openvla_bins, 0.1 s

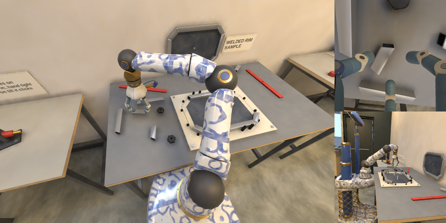R -135 -23 655, 1 64 77, -11 76 -64, 56, tips 0 -36 147, 31 18 147, -31 18 146. Base. Camera 563, 0 -64 -77

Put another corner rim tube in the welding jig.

125 130 132 128 127 128 100 128 128 128 128 128 128 128 128 128 128 128 128
